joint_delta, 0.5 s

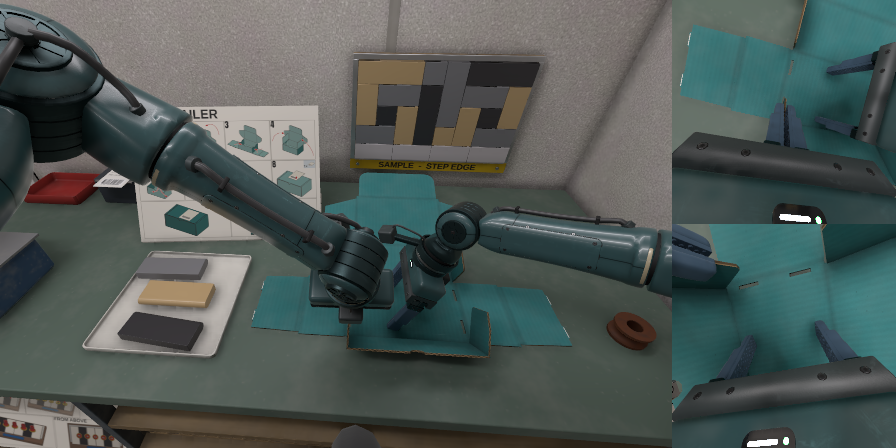R joints 78 35 -98 88 95 -57 -40, 492 -82 888, 2 38 -92, 100 -1 1, 83. L joints 109 5 -126 108 70 -59 112, 445 -1 946, 45 0 -90, 1 -100 0, 3. Torso joints 442. Base. Camera 113 5 1381, 77 4 -63, 5 -100 0

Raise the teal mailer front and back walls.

R496499495501493506505501 L456499488411513532424502 B500500500
